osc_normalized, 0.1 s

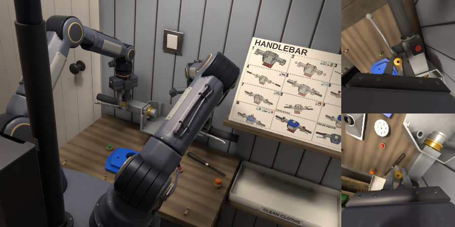R 584 -167 181, 6 -10 -99, 87 50 0, 22. L 588 164 180, -1 -1 -100, 86 -50 0, 22. Base. Camera -473 -458 850, 81 31 -50, 40 -91 9

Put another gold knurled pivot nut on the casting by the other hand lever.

[-0.001, 0.000, -0.013, 0.000, 0.001, -0.028, 1.00, 0.000, 0.000, -0.012, -0.001, 0.003, -0.028, 1.00, 0.000, 0.000, 0.000]
